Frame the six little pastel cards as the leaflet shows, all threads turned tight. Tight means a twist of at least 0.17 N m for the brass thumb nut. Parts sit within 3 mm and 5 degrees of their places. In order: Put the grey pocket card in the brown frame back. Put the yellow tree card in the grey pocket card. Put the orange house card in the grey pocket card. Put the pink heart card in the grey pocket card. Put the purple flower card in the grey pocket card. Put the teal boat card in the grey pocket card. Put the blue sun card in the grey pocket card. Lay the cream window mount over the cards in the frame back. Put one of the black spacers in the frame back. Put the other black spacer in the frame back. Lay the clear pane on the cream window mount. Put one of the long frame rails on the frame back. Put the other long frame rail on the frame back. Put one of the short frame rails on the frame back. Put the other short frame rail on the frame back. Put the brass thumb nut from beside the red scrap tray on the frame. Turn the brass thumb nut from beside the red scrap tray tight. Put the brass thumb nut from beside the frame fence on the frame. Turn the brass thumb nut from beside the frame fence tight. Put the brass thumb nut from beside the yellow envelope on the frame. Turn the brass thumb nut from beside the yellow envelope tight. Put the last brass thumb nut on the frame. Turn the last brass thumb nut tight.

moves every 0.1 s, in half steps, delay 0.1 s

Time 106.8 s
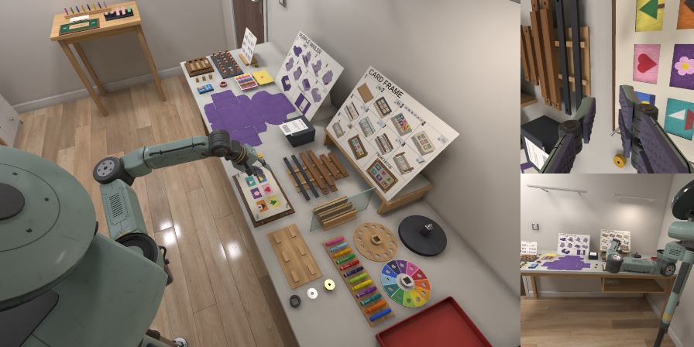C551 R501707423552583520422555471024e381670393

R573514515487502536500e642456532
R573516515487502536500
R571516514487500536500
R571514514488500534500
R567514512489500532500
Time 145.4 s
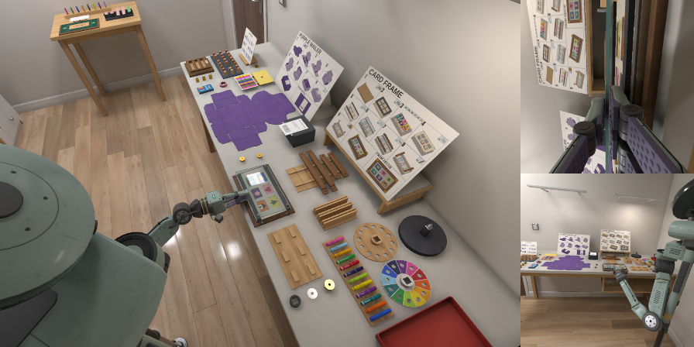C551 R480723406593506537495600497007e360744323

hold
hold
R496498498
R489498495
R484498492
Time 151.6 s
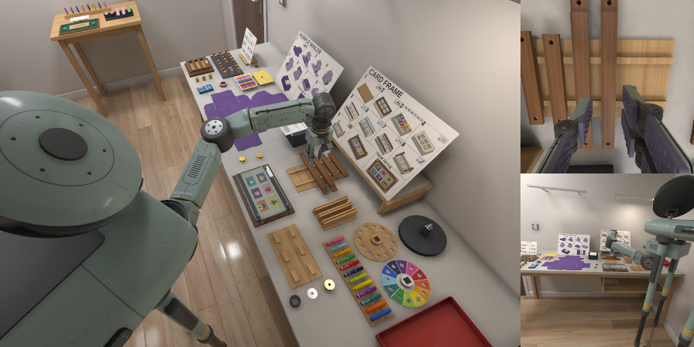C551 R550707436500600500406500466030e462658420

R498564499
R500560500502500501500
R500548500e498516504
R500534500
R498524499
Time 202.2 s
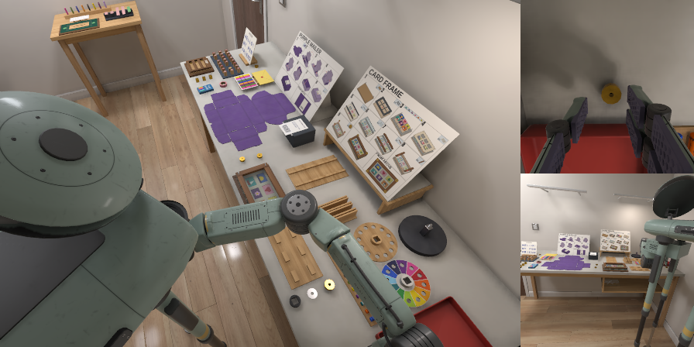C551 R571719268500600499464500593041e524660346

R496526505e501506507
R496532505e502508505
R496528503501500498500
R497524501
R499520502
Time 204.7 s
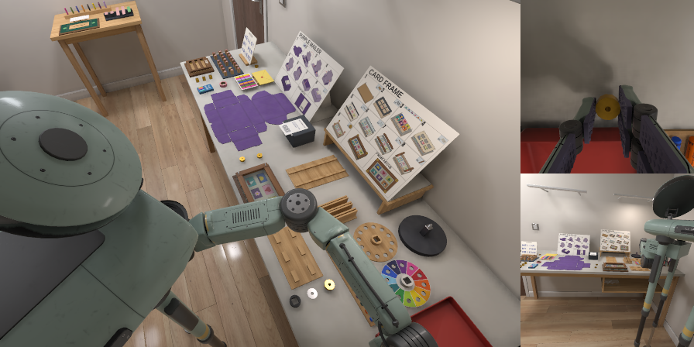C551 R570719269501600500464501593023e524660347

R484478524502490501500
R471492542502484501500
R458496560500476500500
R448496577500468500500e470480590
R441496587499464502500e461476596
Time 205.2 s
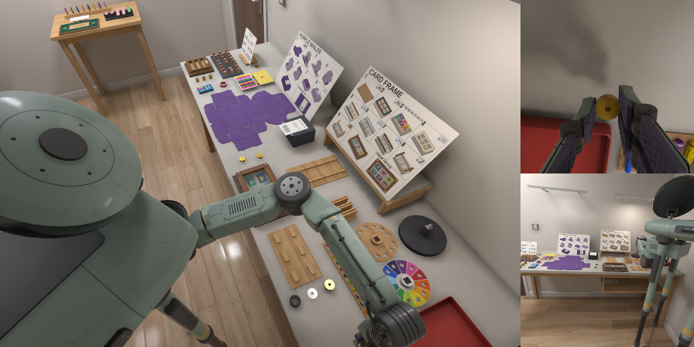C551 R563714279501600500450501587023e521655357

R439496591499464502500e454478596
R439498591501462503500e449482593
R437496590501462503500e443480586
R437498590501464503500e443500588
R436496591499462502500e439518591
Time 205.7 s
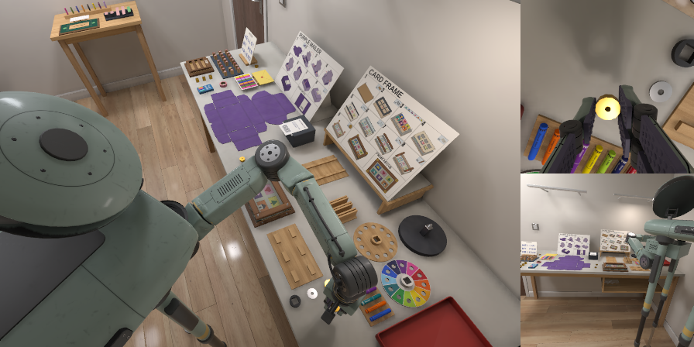C551 R547713303501600500424501565023e508649382

R439498591499462502500
R439498591501462503500
R438496592501462503500
R438496592502462501500
R436496591502462501500e396490561
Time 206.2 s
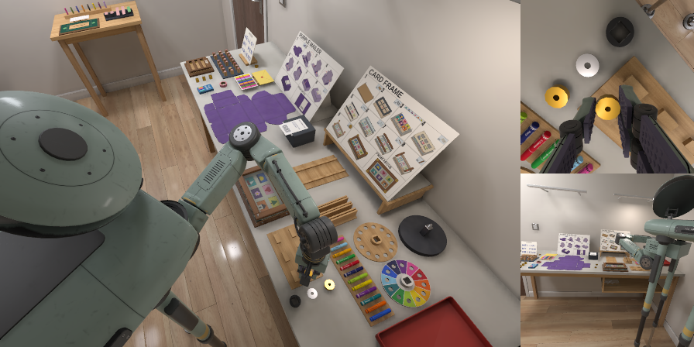C551 R531712327501600499407501536023e488651404

R436496591501462503500e389492556
R439496591501462503500e385498549
R440498589499464502500e380502542
R439498591500464500500
R438496592502462501500
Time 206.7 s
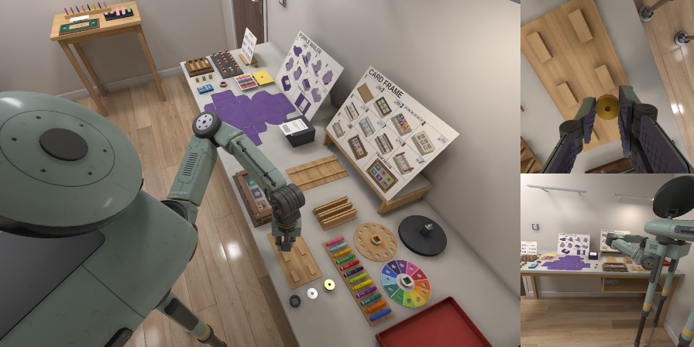C551 R514712351501600499400501502023e458651419

R440496589501462503500
R447498579501468503500
R455498567502472501500
R465500550502480501500e424488488
R476500537500486500500e442484486
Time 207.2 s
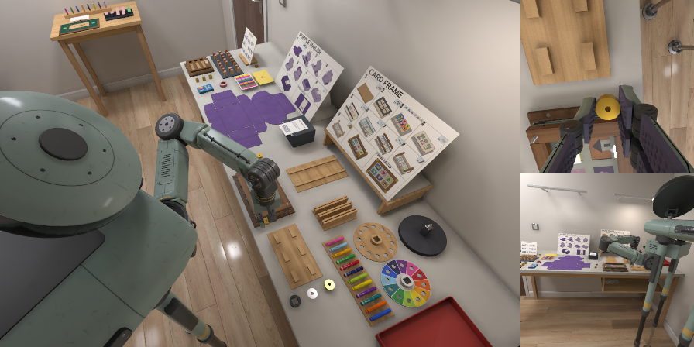C551 R500711372500600500404500472023e426654422

R474502541500484500500
R469504547500480500500
R470506543502482501500
R477506533502486501500
R487504518
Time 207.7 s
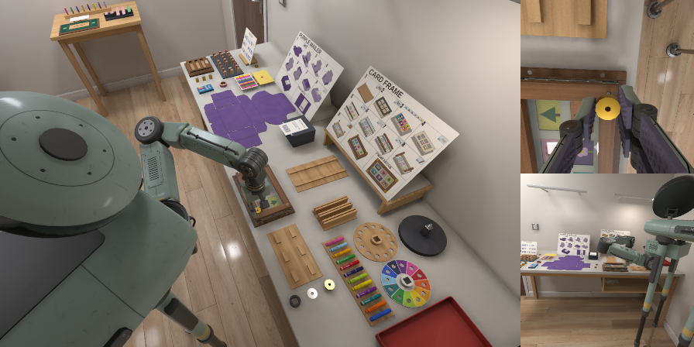C551 R492712382500600500409500458023e410654419

hold
R500500500500500500500
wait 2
R504502497
R505504494
R506504492
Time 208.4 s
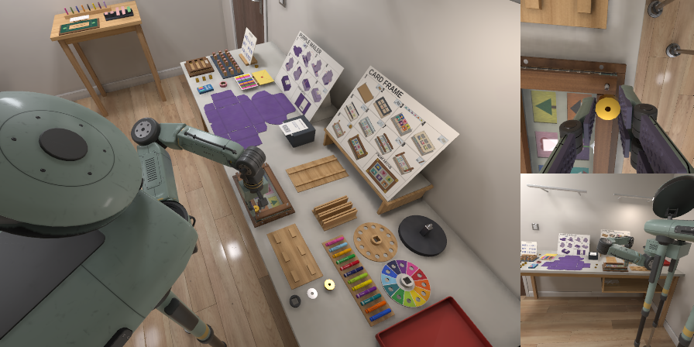C551 R492713384500600500410500456023e408655418

R503504493
R503506493
R504506491
R503506493
R502508496
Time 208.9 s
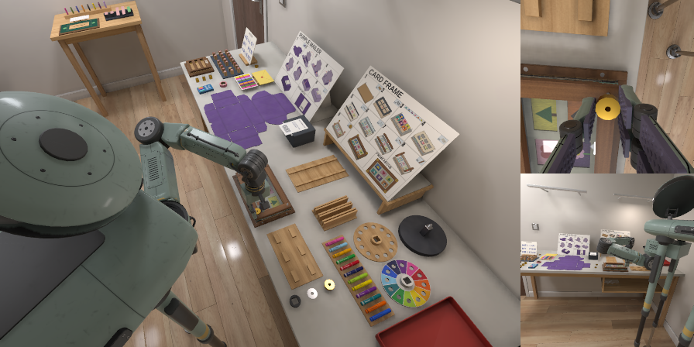C551 R493714381500600500410500456023e410654419

R501510498
R501510498
R500508500
R500508500
hold
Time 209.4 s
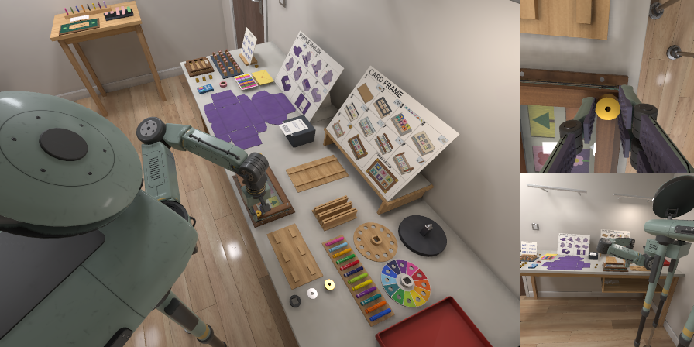C551 R493716381500600500410500456023e411655419

hold
hold
R500500500500548500500
R500500500499598502500e506534512
R500500500499618502500
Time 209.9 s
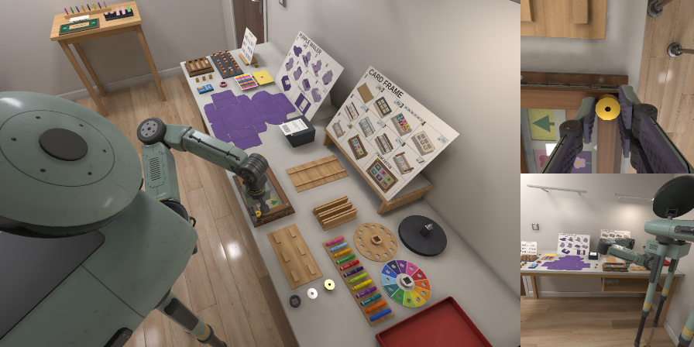C551 R493717381500600500405500468023e411657420

R500500500500620500500
R500500500498620499500
R500500500500622500500e509544509
R502500501500620500500e504506502
R502500501500620500500e502500501
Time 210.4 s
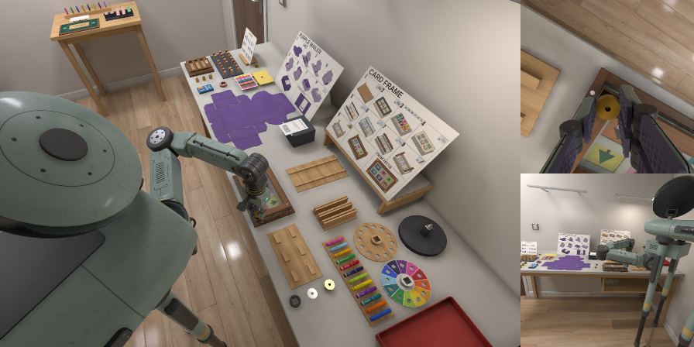C551 R493717381500600499429500570023e414670423

R500500500500622500500e501510503
R500500500500622500500e500496500
R502500501500622500500e499500502
R502500501498620499500e498496499
R502500501498622499500e500502500
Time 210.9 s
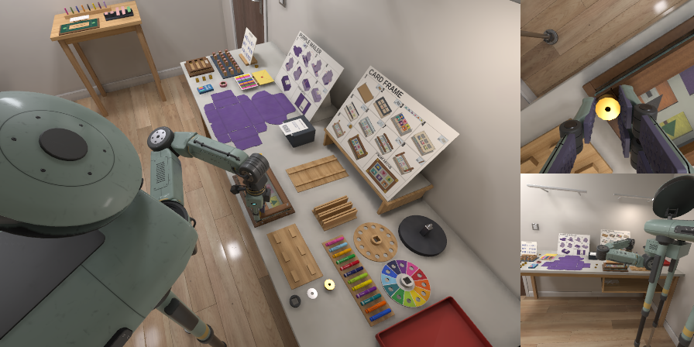C551 R493717381499600500529501596023e414670423

R502500501499622497500e501504498
R502500501501622498500e500502500
R503500499501620498500e504508502
R503500499499620497500e496494498
R503500499498622499500e500500500
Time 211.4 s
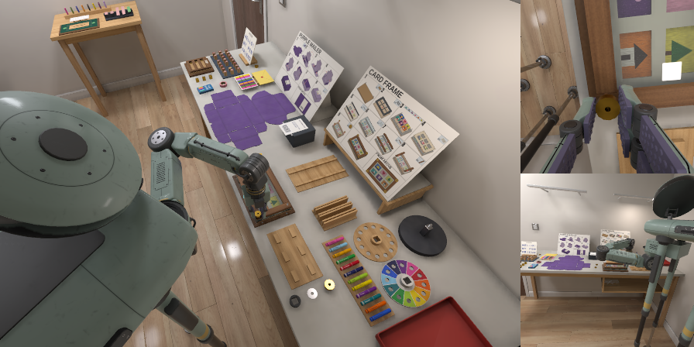C551 R493717381499600500599501517023e414670423

R503500499498622499500e500500500
R503500499499620497500e496496498
R503500499499620497500e500506500
R503500499501622498500e498494499
R503500499498622499500e502506501
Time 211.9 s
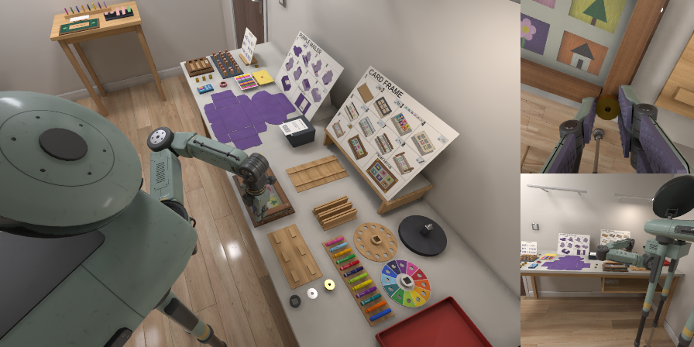C551 R493717381499600500560500420023e414670423

R501500498498612499500
R501500498498572499500
R501500498500530500500
hold
hold
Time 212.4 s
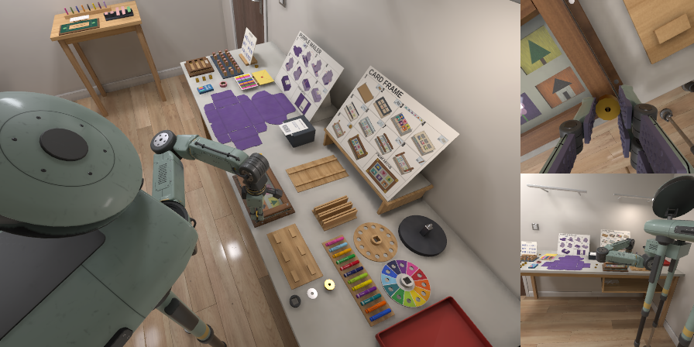C551 R493717381499600500487500401023e415674424

R501500498498450499510e491476496
R501500498500402500509
R498500499500382500500e486456491
R500500500500382500500
R500500500500380500500e487454489
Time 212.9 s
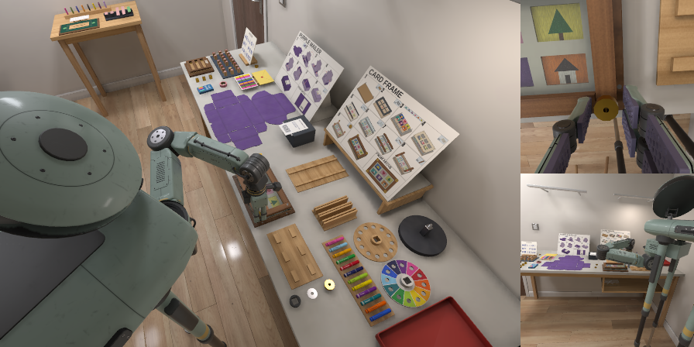C551 R493717381500600500541500409032e414667423

R500500500500380500500
R498500499500382500500e489452486
R500498500500380500500
R500500500500382500500e493448483
R499500502500380500500
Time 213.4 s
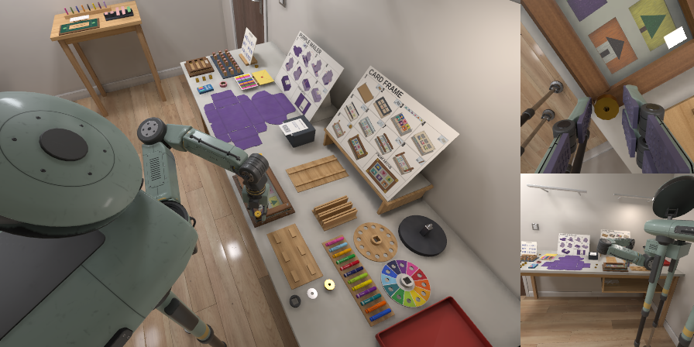C551 R493717381500600500600500494032e411655419

R499500502500382500500e496484494
R500500500500382500500e500500500
R501500498500380500500e501506503
R500500500500382500500e501496498
R500500500500382500500e500502500
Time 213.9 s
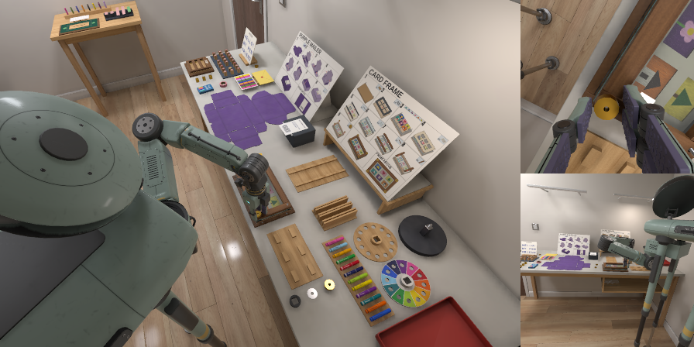C551 R493717381500600500551500586032e410650417

R500500500500382500500e498496499
R500500500500382500500e500500500
R500500500500382500500e498496499
R500500500500382500500e499504502
R500500500500380500500e498496499
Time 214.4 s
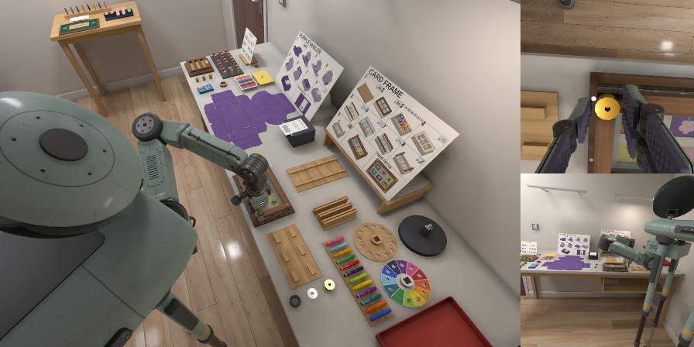C551 R493717381500600500448500585032e410649417

R500500500498382499500e498502499
R500500500500380500500e501508503
R500500500500382500500e502504501
R500500500500398500486
R500500500500478500500
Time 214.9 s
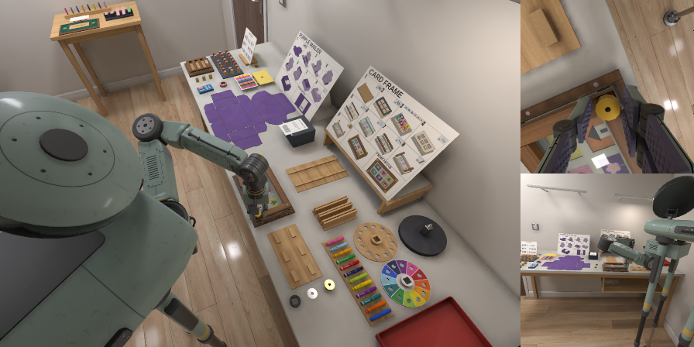C551 R493717381500600500400500493032e410650417

R500500500500568500500
R500500500500612500500e505550518
R500500500500620500500
R500500500500620500500e508548515
R500500500500620500494
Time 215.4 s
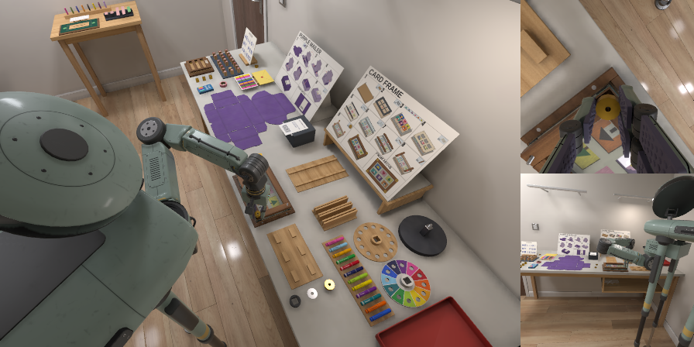C551 R493717381500600500408500539023e411657420

R502500501500620500500
R502500501500622500500e513548511
R500500500500620500500
R502500501500620500500e500514504
R502500501498620499500e501496498
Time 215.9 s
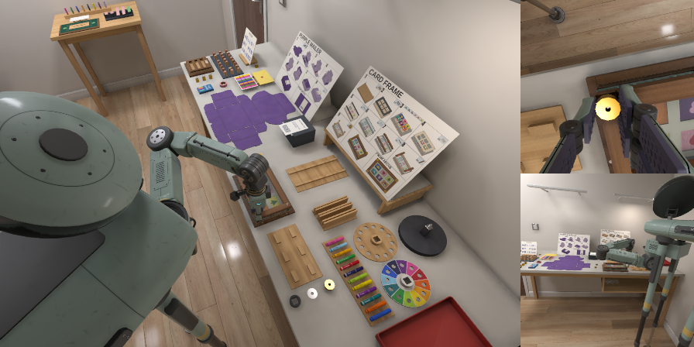C551 R493717381500600500493500600023e414670423

R502500501498620499500e502510501
R502500501499620497500e496500498
R502500501501622498500e500502500
R502500501501620498500e499490497
R503500499501620498500e498494499
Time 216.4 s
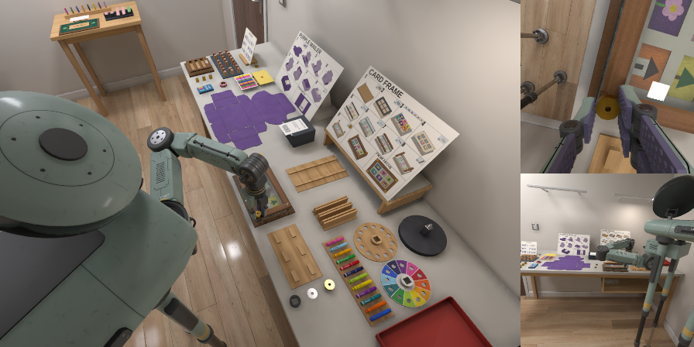C551 R493717381499600500586501551023e414670423

R503500499498620499500e504510502
R503500499498620499500e500500500
R503500499498620499500e500500500
R503500499499620497500e496496498
R503500499499620497500e498502499
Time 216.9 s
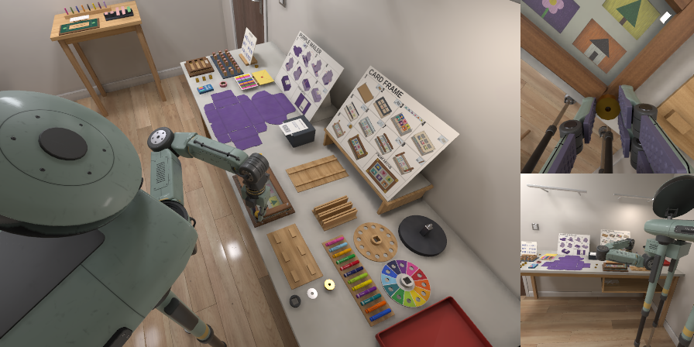C551 R493717381499600500584501446023e414670423

R503500499499620497500e502514501
R503500499498622499500
R501500498498614499500
R501500498498574499500e508524502
R501500498501528498500
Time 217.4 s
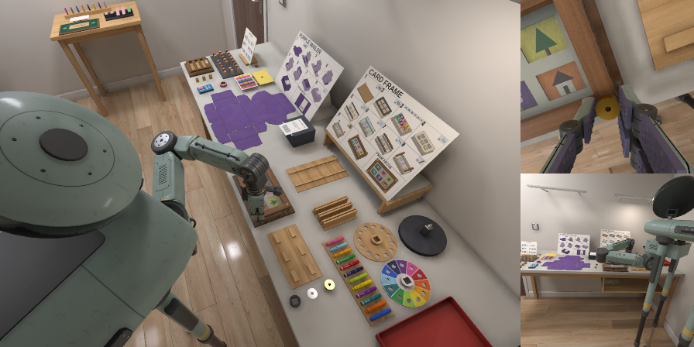C551 R493717381499600500492500400023e416676424

hold
hold
R501500498498450499510
R501500498498402499509e489466495
R501500498499380502500
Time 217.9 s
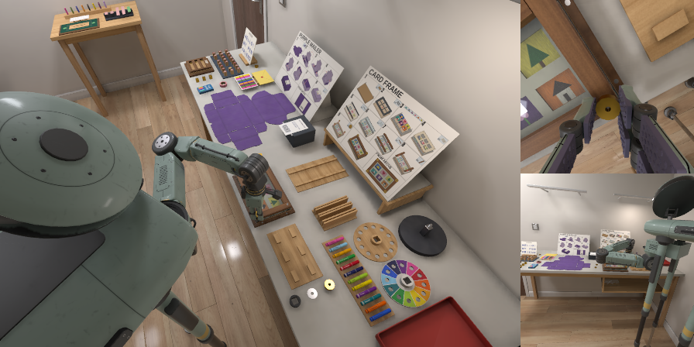C551 R493717381500600500492500400024e415676424

R500500500499378502500e490454493
R500500500500378500500
R500500500500378500500e487452489
R498500499500380500500
R498500499500380500500e488454488
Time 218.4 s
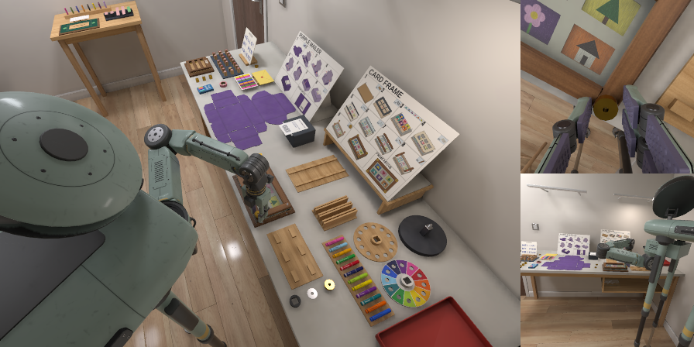C551 R493718381500600499586500448032e413664422

R500500500500378500500
R502498501500380500500e492450485
R500500500500378500500
R500500500500380500500e496470489
R500500500500380500500e498484495
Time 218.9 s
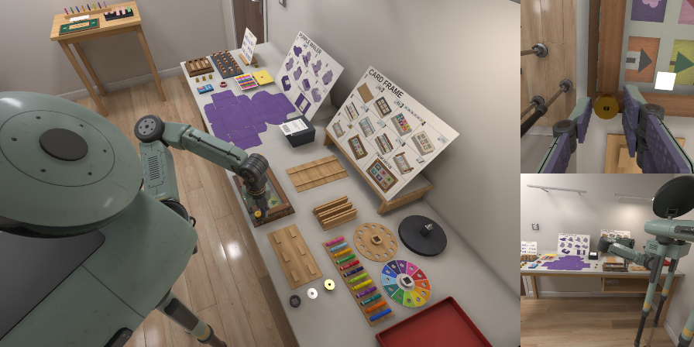C551 R493718381500600500585500553032e411651418

R500500500500380500500e498498499
R500500500500382500500e498498499
R500500500500380500500e500510504
R500500500500380500500
R500500500498380499500e500506500
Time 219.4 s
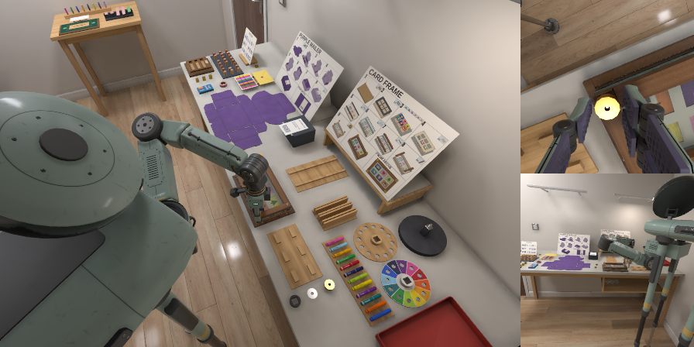C551 R493717381500600500492500600032e410650417

R500500500500378500500
R500500500500380500500e501506503
R500500500500380500500
R500500500498378499500e500506500
R500500500499380502500e501494498
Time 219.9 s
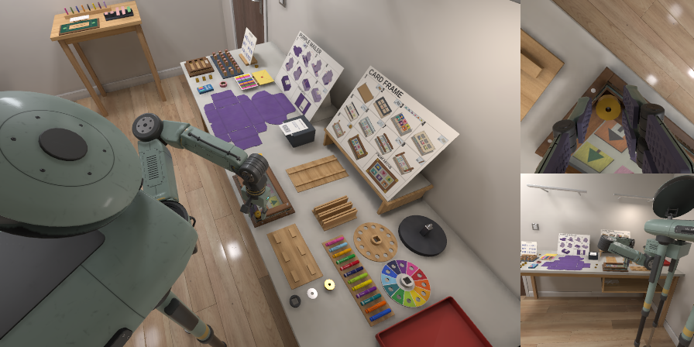C551 R493718381500600500407500537032e410649417

R500500500500396500486e502514505
R500500500500478500500
R500500500500568500500
R502500501500610500500
R502500501500620500500
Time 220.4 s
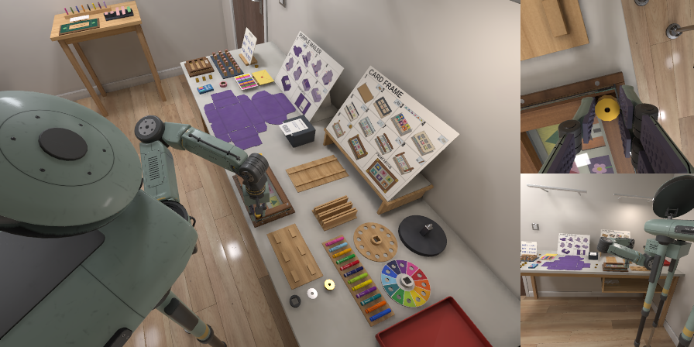C551 R493718381500600499400500496024e411654419

R502500501501622498500
R502500501501622498494
R502500501500620500500e509540509
R503500499500622500500
R501500498498620499500e504514502
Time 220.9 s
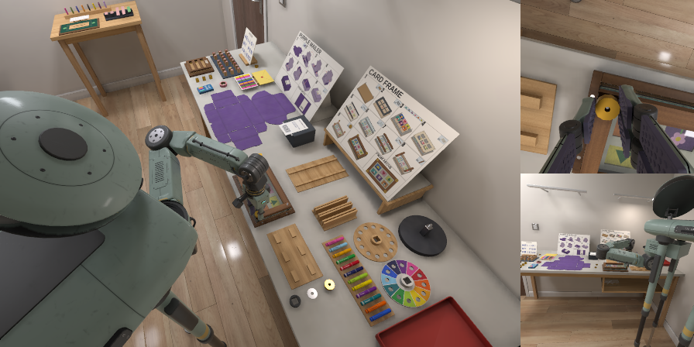C551 R493718381500600500452500588023e413668423

R501500498498622499500e500502500
R501500498500620500500e500494500
R501500498501622498500e498496499
R501500498499622497500
R501500498498620499500e498498499
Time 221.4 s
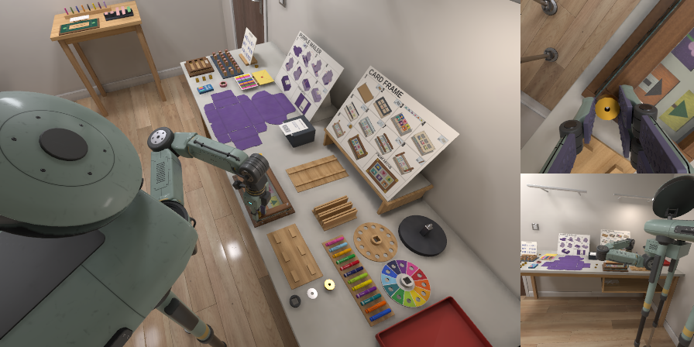C551 R493718381500600500557500582023e414669423

R503500499500622500500e502498501
R500500500500622500500e504502500
R502500501500620500500e497496501
R502500501500622500500e502500501
R502500501501620498500e496492498
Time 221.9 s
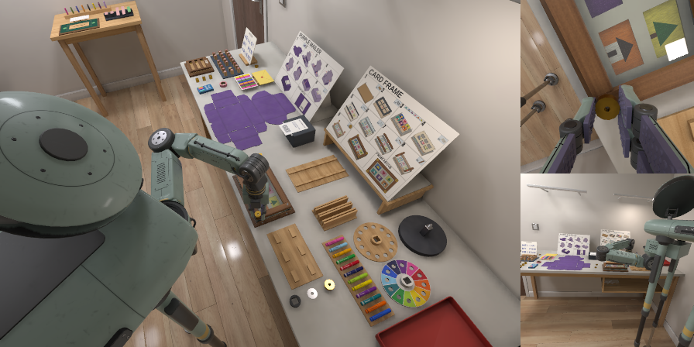C551 R493718381499600499599501486023e414670423

R502500501499622497500e496500498
R502500501498620499500e500504500
R502500501500618500500e502502501
R503500499501620498500e501512503
R503500499499614497500
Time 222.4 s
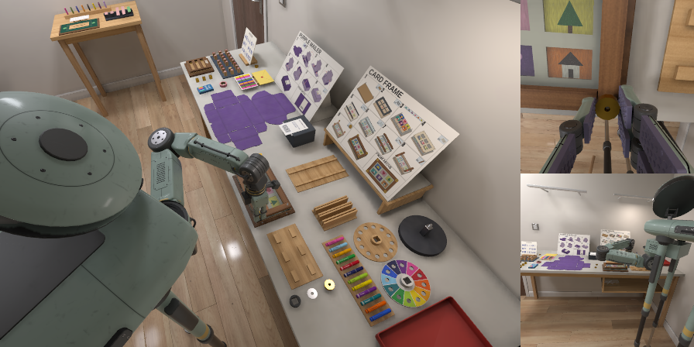C551 R493718381499600500533500406023e414670423

R502500501498572499500
R502500501500528500500
hold
hold
R503500499500450500510e495474497
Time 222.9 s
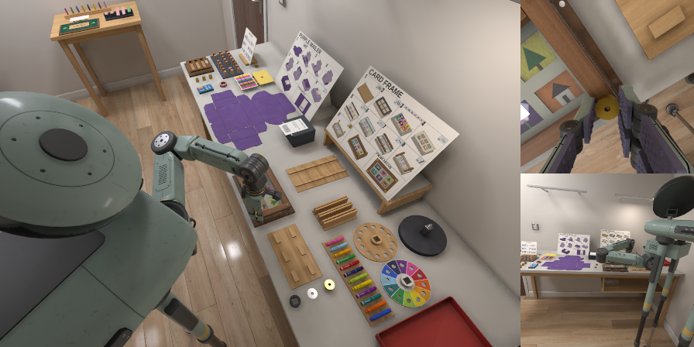C551 R493718381499600499479499402023e415675424

R503500499500400500509
R501500498501378498500e484454492
R500500500500380500500
R499498502500382500500e489456490
R499500502500380500500
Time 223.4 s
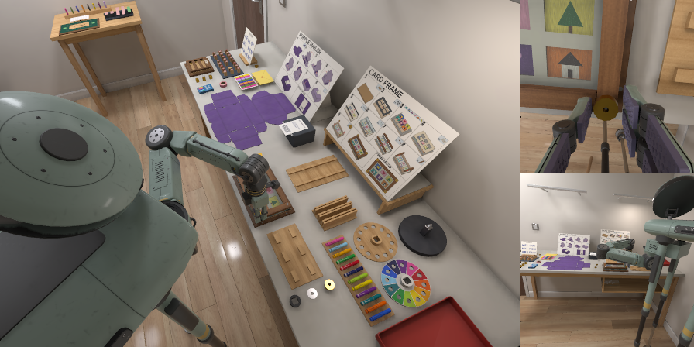C551 R493718381500600500554500416032e413666422

R498500499500382500500e489450486
R500500500500378500500
R500500500500376500500e493448483
R500500500498378499500
R500498500500380500500e495474491
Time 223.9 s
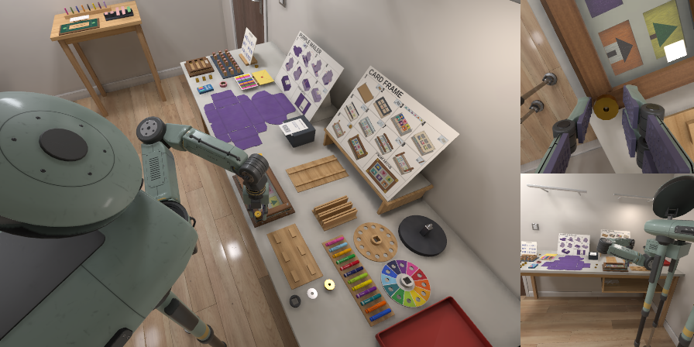C551 R493718381500600500599500511032e411653419

R500500500500380500500
R500500500500378500500e500498500
R500500500500378500500e500500500
R500500500498380499500e502508501
R500500500500380500500e500498500
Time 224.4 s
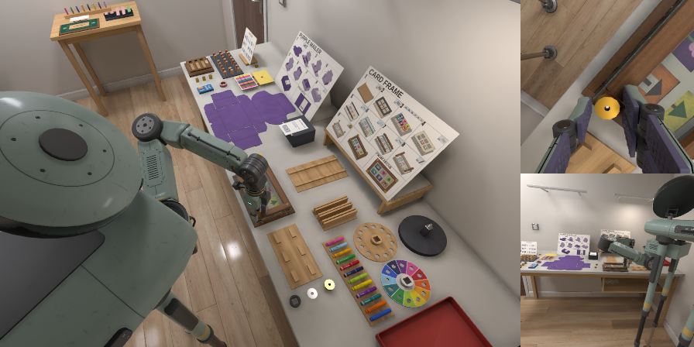C551 R493718381500600500535500594032e410649417

R500500500500378500500e503508504
R500500500499380502500
R500500500498380499500e498504499
R500500500500378500500e499496497
R500500500500380500500e501506503
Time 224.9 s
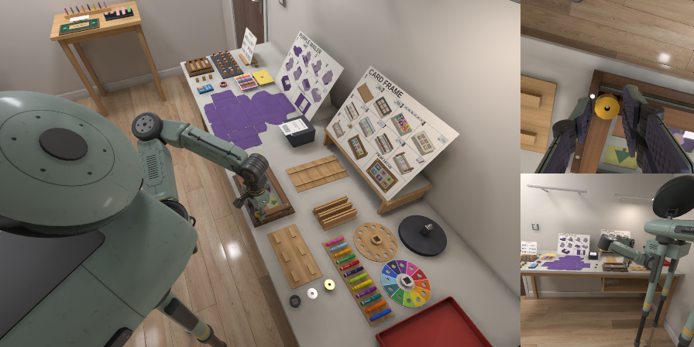C551 R493718381500600500432500573032e410649417

R500500500500378500500
R501500498500380500500e499504502
R500500500500394500486
R500500500500476500500
R500500500500566500500
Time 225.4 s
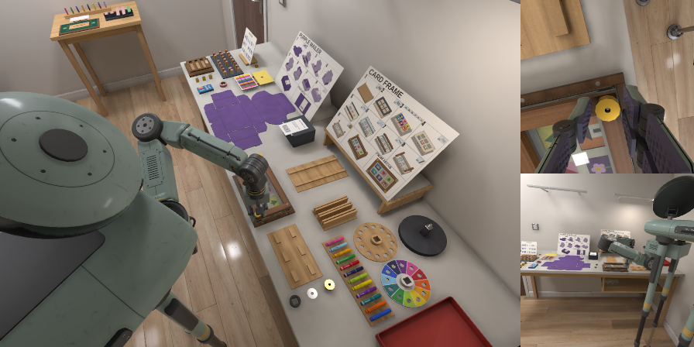C551 R493718381500600500403500477031e410649417

R500500500500612500500
R502500501500622500500
R502500501500620500500e508548515
R502500501500622500494
R502500501500620500500
